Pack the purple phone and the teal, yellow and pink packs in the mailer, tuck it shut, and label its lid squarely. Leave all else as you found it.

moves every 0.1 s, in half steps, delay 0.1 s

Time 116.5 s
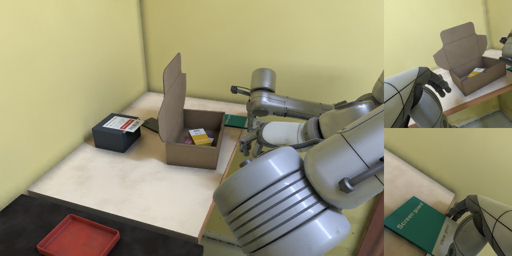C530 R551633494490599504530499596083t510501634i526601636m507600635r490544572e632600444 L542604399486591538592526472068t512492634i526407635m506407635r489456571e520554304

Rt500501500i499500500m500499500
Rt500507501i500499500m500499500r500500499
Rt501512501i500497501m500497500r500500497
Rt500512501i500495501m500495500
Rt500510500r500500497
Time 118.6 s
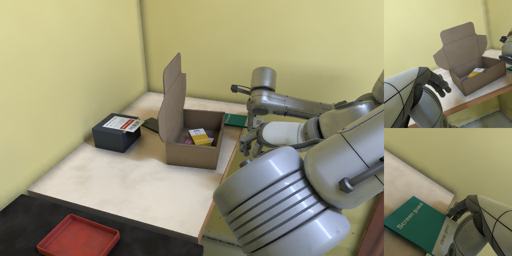C530 R551632494490599504530499596080t511503634i526599635m507599635r489547560e632600444 L542604399486591538592526472068t512492634i526407635m506407635r489456571e520554304

R502486499t500510501e497498510
R502488499t500510501
Rt500510500
Rt500510500
R502498499t500510500
Rt500510500
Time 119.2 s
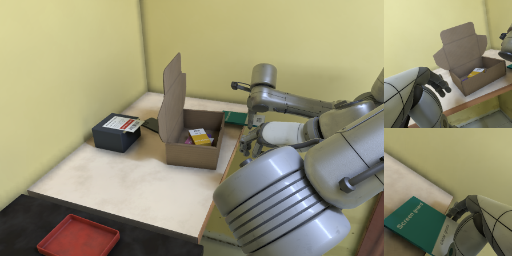C530 R552629494490599504530499596080t511503634i526599635m507599635r489547560e632600445 L542604399486591538592526472068t512492634i526407635m506407635r489456571e520554304

R502490499t500510501
R502478499t500510501
R502464499500498500500t500510501
R498452501500494500500t500510500
R491442504501482502500t500510500
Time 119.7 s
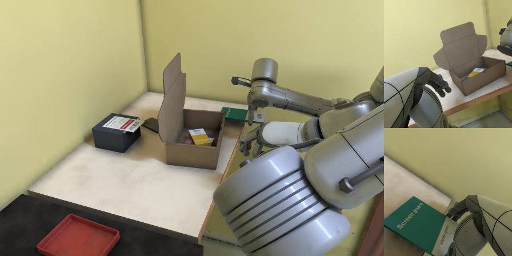C530 R551622494490599504528499596080t511503634i526599635m507599635r489547560e630600446 L542604399486591538592526472068t512492634i526407635m506407635r489456571e520554304

R481434504501468504500t500510500e500494537
R471430501499456506500t499510500e502490548
R466430497499448506500t499510501e502488550
R460434489499444506500t499510501e496488550
R456442477500444503500t499510501e490486544
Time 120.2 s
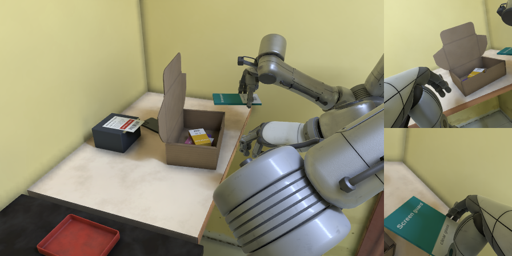C530 R544607494486599500492499600080t511502634i526599635m507599635r489547560e631598455 L542604399486591538592526472068t512492634i526407635m506407635r489456571e520554304

R450450465500444500500t499510500e482486540
R446460453500444500500t499510500e476484535
R443474445499444498500t499510500
R440484440500444497500t499510500
R435494441502444499500t499510500
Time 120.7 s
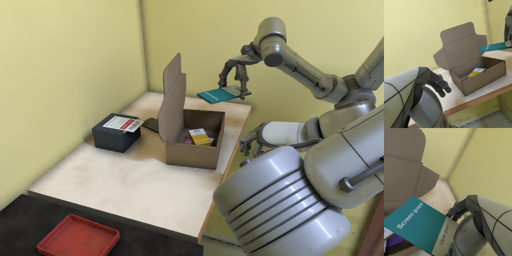C530 R528596480490599493439500580080t511503634i526599635m507599635r489547560e623593466 L542604399486591538592526472068t512492634i526407635m506407635r489456571e520554304

R433502445502444499500t499510500
R433508452502444499500t499510501
R434516459500444500500t499510501
R437528464498446501500t499510501
R440540472500450503500t499510500
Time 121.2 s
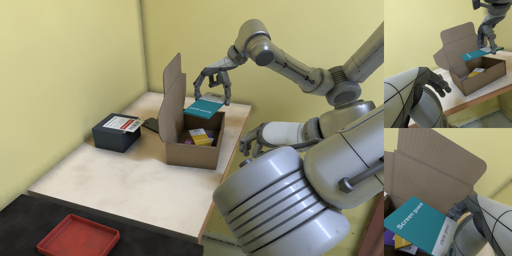C530 R511600468496600491408500539080t511502634i526599635m507599635r489547560e615588473 L542604399486591538592526472068t512492634i526407635m506407635r489456571e520554304

R453546479500460503500t499510500
R475548489500476503500t499510500
R491538494t499510500
R500520497498498501500t499510500
Rt499510500
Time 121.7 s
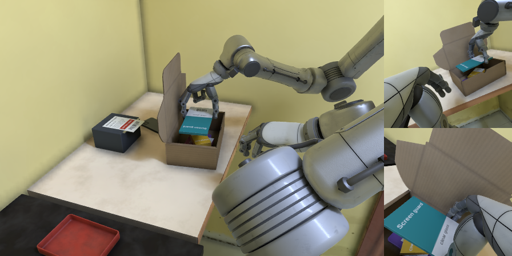C530 R504610464497599490402499519080t511503634i526599635m507599635r489547560e613586475 L542604399486591538592526472068t512492634i526407635m506407635r489456571e520554304

Rt499510501i499495501
Rt499510501
Rt499510501
R502500499t499510500
R500516500t499510500
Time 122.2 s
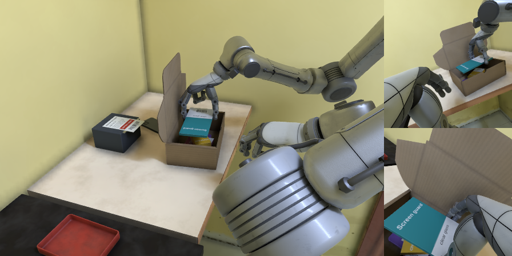C530 R504610465497599490402499519080t511502634i525599636m507599635r489547560e614586475 L542604399486591538592526472068t512492634i526407635m506407635r489456571e520554304

R499534498t499510500
R499544498t499510500i500495500
R500544500t499510500
R502536499t499510500
R500526497t499508500i500497500m500497500
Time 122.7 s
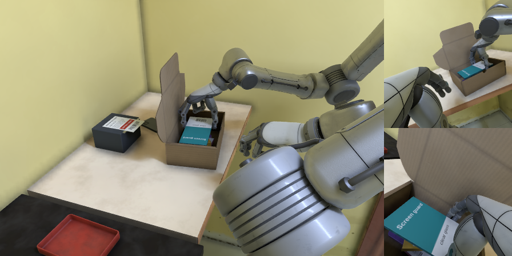C530 R503620465497599490402499519080t511502634i526599636m507599635r489547560e615588473 L542604399486591538592526472068t512492634i526407635m506407635r489456571e520554304

Rt500503500i500499500m500499500
R502502499t500499500i500501500m500501500
hold
Ri500501500m500501500
Rt500500501i500501500m500502500
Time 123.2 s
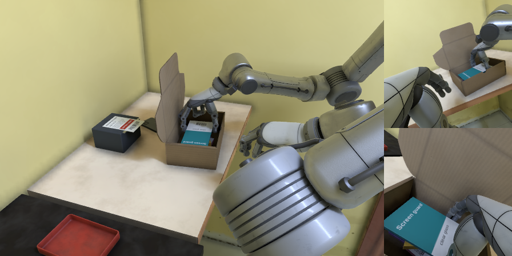C530 R503622464497599490402499519084t510500633i526600635m507600635r489547560e616589472 L542604399486591538592526472068t512492634i526407635m506407635r489456571e520554304

Rt500498500i500503500m500503500
Ri500502500m500503500
Rt500499500m500503500
Rm500503499
Rm500503499
hold
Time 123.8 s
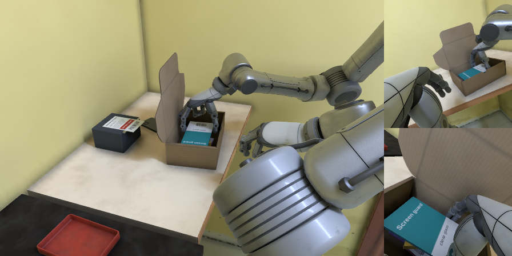C530 R503622464497599490402499519088t510498634i526602635m507602636r489547560e616589472 L542604399486591538592526472068t512492634i526407635m506407635r489456571e520554304

hold
R502474499m500502500 L491500514500498500500t500498500i500503500m500503500
R502452499e488488518 L476500535499496498500t501494500i500507500m500507500
R503436500 L460500558498494497500t501491500i500510500m500510500
R506428501501500502500i500501500r500498504 L448500575498490494500t502490500i500511500m500511500e485486558
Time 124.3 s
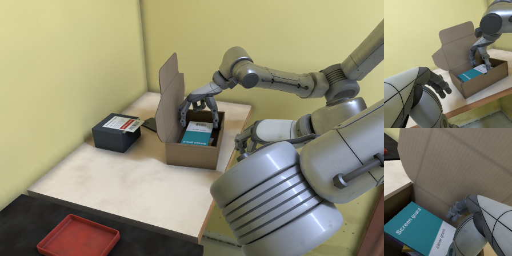C530 R503614464497599490402499519089t510498634i526602635m507605635r489547560e614587474 L536604406487592537594524474056t513486634i526414635m506414635r489456571e519554309

R518424502501502509500m500499500r500499505 L439502586499488491500t502490500i500511500m500511500e485484565
R533420501502504513500t500501500i500498500m500498500r500497510 L438506592500488490500t502490500i500510500m500510500e491486566
R543406501504504519500t501505500i500494500m500495500 L441512589502490489500t502490500i500505500m500505500e497492564
R544392503505504524500t501508500i500491500m500492500 L446520583502490489500t501497500i500505500m500505500e502498560
R529386506501506526500t502510500i500490500m500490500 L460530564501492492500t501497500e508508549
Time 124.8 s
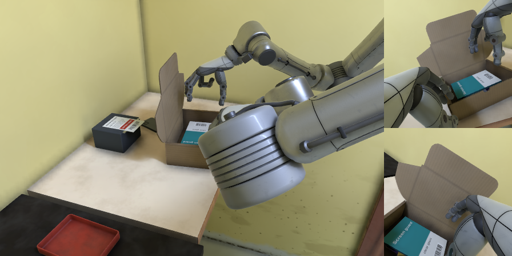C530 R509593466484598493403486522082t511502634i526599635m507601635r489543571e618587477 L521607427492593535597515483030t515472634i526426636m506426635r489456571e517551323

R507382510499506526500t502510500i500490500m500489500 L476536545501496494500m500502499e513512535
R478386514496506522500t502510500i500490500m500489500 L489540525t501491498i499504499m500504498r500500499e514516522
R456392517494504519500t502510500i500490500m500489500 L496536515t500498500i500501500m501500500r500500501e513518515
R440412519490504517500t502510500i500489500m500490500 L499522506503500500500t500497499i500502499m500501500r500500501e507512507
R432430519489502515500t502509500i500489500m500490500 Lt499503501i500499500m500498501
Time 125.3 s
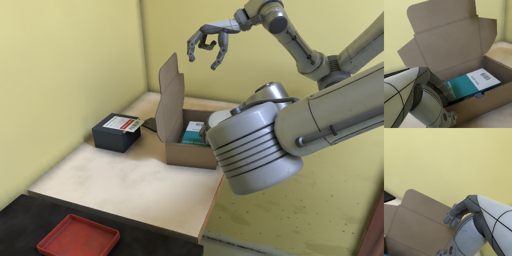C530 R502562470463592490410467528045t513519634i526580636m507581635r489543571e610581481 L516617437495593535598511486020t516467634i526431635m507430635r489457571e519555332

R440454516489500513500t501509500i500495500m500489500
R457474512493500510500t501508500i500495500m500495500 Li500498501
R479490505t500502500i500496500m500496500
Rt500503500
hold
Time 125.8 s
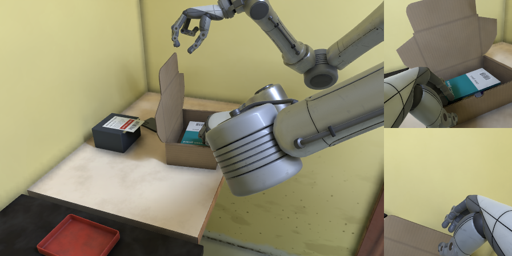C530 R492555473457589484412463530027t515528634i526571636m507571635r489543571e602578481 L516617437494593536598511486024t515470634i526429636m507429635r489456572e519555332

Rt500507499i499497499m500496499r500500498
Rt500501500i499500500m499500500r500500501
Ri500501500m500501500r500500501
Lt501496500i500504500m500503500
Lt501494500i500506500m500505500
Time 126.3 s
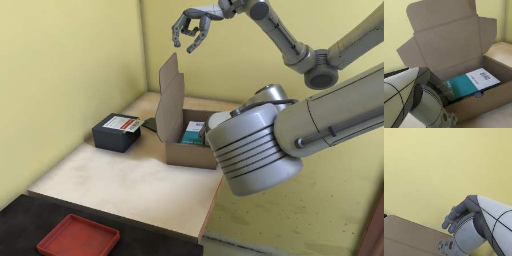C530 R492555473457589484412463530023t515531634i525570635m507571635r489543571e602578481 L516617437494593536598511486024t515470634i526429636m507429635r489456572e519555332

Li500506500m500505500
Lt501495500i500506500m500505500
Lt501496500i500506500m500505500
Lt501496500i500506500m500505500
Lt501496500i500507499m500505500
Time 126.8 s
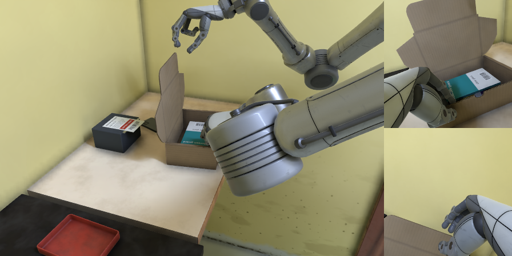C530 R492555473457589484412463530024t515531634i526571635m507571635r489543571e602578481 L516617437494593536598511486006t517461634i526440636m507438635r489456572e519555332

Lt500501500m500505500
Lt500501500m500505500
Lt501493498i499503499m500502499r500500499
Lt502482494i498508497m500505496r500500497
Lt503473489i497512495m499509494
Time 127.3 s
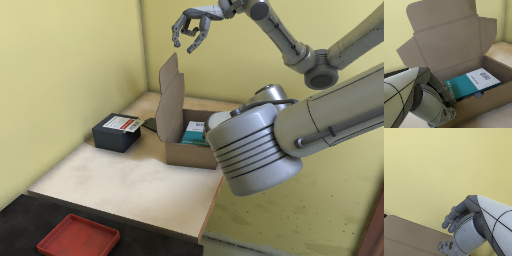C530 R492555473457589484412463530024t515531634i526571635m507571635r489543571e602578481 L516617437494593536598511486000t517460634i526444635m507444635r489456571e519555332

L500498497500504500500t503472488i496513494m499510494r500500497
L496498495500512500500t503473488i496514494m499511494r500500497
L490498493500520500500t503474488r500500497
L485498489500526500500t502474489r500500497
L485498489500526500500t502474489m498509495r500499497
